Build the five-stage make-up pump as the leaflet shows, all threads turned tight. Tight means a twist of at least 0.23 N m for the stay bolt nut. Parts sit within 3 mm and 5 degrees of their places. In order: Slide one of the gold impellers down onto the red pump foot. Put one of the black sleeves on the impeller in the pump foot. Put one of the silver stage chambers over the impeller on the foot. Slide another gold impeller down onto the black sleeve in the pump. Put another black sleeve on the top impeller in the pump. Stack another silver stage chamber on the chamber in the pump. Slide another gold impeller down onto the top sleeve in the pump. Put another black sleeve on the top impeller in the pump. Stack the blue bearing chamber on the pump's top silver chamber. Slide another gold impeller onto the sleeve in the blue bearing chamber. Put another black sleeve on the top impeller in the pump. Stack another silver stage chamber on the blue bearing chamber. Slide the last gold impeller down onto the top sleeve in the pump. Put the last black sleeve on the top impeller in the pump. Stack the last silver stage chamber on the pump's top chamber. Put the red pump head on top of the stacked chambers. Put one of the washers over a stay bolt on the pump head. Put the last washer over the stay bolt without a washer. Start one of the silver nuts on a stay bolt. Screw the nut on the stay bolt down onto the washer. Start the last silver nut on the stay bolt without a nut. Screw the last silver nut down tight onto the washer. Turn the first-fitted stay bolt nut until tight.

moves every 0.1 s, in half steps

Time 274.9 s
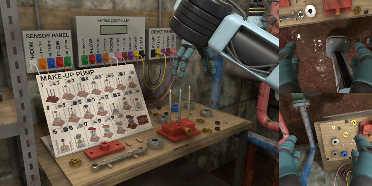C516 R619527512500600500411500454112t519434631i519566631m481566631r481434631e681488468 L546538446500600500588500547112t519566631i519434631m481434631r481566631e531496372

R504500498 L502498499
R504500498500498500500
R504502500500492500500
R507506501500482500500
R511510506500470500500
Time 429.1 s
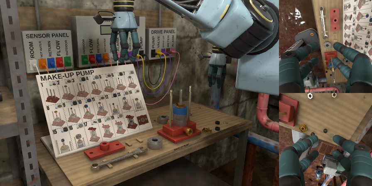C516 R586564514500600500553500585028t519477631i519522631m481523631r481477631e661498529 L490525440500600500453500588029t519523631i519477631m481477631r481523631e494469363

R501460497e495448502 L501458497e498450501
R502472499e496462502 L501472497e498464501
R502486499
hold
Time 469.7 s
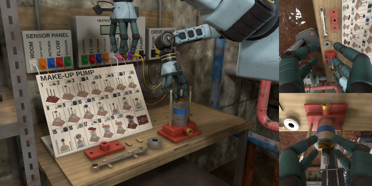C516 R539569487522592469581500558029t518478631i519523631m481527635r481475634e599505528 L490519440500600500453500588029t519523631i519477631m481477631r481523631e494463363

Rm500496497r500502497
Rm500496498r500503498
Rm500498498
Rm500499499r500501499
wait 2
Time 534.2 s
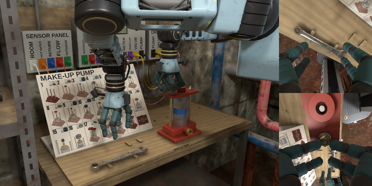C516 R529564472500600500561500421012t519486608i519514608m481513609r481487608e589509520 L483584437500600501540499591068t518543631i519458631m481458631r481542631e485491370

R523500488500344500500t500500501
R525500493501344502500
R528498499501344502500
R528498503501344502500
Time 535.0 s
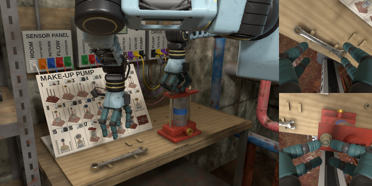C516 R536564472500600499568501573013t519486609i519515609m481514609r481486609e592504524 L483584437500600501540499591068t518543631i519458631m481458631r481542631e485491370

R505500502500480500500
R504500498
hold
hold
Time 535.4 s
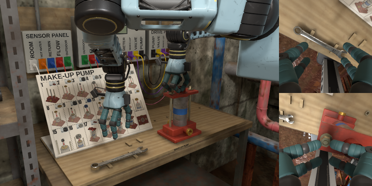C516 R536564473500600499561500579013t519486609i519515609m481514609r481486609e593504524 L483584437500600501540499591068t518543631i519458631m481458631r481542631e485491370

hold
hold
hold
R504500500
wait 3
Rt500505500i500495500m500495500r500505501
R503500501500502500500
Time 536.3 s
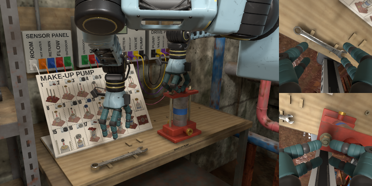C516 R536564473500600499562501579010t519487610i519513609m481512609r481487609e593504524 L483584437500600501540499591068t518543631i519458631m481458631r481542631e485491370

Rt500501500i500497500m500495500r500505500
R503502501500504500500i500501500m500495500r500505500
Rt500499499m500495500r500505500
R502502499500512500500t500501499i500499499m500499499r500501499
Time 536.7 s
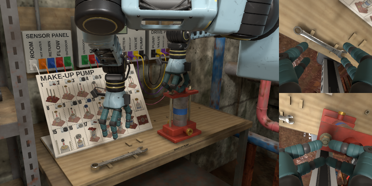C516 R536564473500600500563500578009t519487609i519513609m481507609r481493610e593504524 L483584437500600501540499591068t518543631i519458631m481458631r481542631e485491370

R495502493500552500500t500504498i500495497m500498497r500503497
R489502490500598500500m500498497
R482502488500634500500
R479502492500650500500t500504498i500494497m500497498
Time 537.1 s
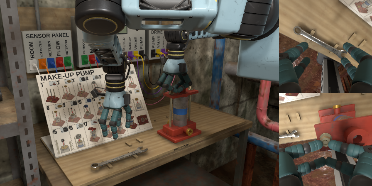C516 R534564471500600500590500544008t519488609i519512609m481507608r481493608e591505523 L483584437500600501540499591068t518543631i519458631m481458631r481542631e485491370

R477502497500656500500r500503498
R477500503498656501500t500505497i500493496m500496497r500504497
R477500508498656501500
R480500513498656501500t500506496i500491495m500495496r500505496e495510493
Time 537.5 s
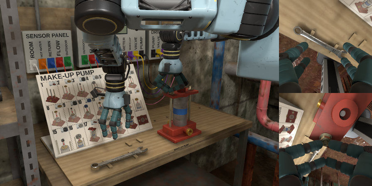C516 R530564471500600500586500448008t519488609i519512609m481506607r481494607e589508521 L483584437500600501540499591068t518543631i519458631m481458631r481542631e485491370

R484502518500656500500
R490502522500656500500i500490494m500494496r500506496
R493502525500656500500
R500500526498656501500
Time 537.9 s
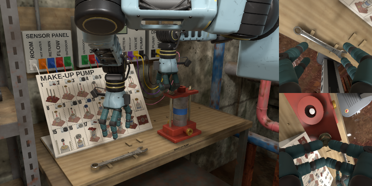C516 R527564474500600500524500403008t519488609i519512609m481506607r481494607e589510520 L483584437500600501540499591068t518543631i519458631m481458631r481542631e485491370

R505500526498654501500
R510500524500646500500
R510500518500604500500t500507495i500489493r500506495
R508500509500558500500
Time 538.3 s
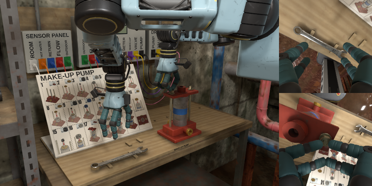C516 R528564478500600500445500416008t519488609i519512609m481506607r481494607e592513521 L483584437500600501540499591068t518543631i519458631m481458631r481542631e485491370

hold
R503500501
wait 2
Rt500504498i500494497m500497498r500503498
R502500499500490500500t500501500i500501500m500499500r500500501
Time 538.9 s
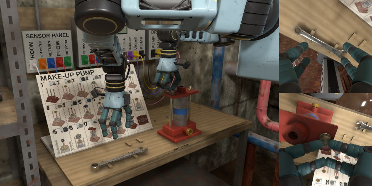C516 R528564479500600500438499422008t519488609i519512609m481506607r481494607e592513521 L483584437500600501540499591068t518543631i519458631m481458631r481542631e485491370

R499500492500448500500t500498500i500502500m500502500r500498500
R495500485501400502500t500496500i500504500m500504500r500497500
R495500478501364502500
R500498476501350502500i500501500
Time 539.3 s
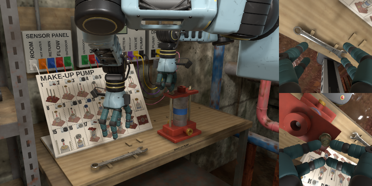C516 R527564477500600500477499403014t519485609i519515609m481509607r481492608e591512521 L483584437500600501540499591068t518543631i519458631m481458631r481542631e485491370

R507498475500346500500t500501500m500504501r500495501
R511498475501344502500t500501500m500504501r500495501
R515498478501344502500m500504501
R521500482501344502500m500503501r500497501
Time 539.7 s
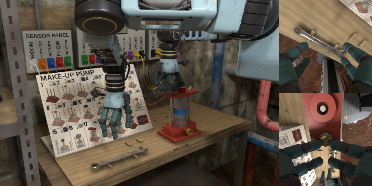C516 R528564473500600499552500415013t519485609i519515609m481512608r481488608e589509520 L483584437500600501540499591068t518543631i519458631m481458631r481542631e485491370

R525500487502344499500
R527500492502344499500
R528498499500344500500
R528498503500344500500
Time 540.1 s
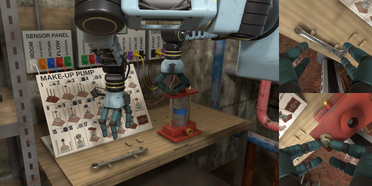C516 R532564471500600500599500488013t519485609i519515609m481514609r481486609e590506522 L483584437500600501540499591068t518543631i519458631m481458631r481542631e485491370

R527500508500344500500
R525500511501352502500
R517498510500394500500
R510498507500442500500
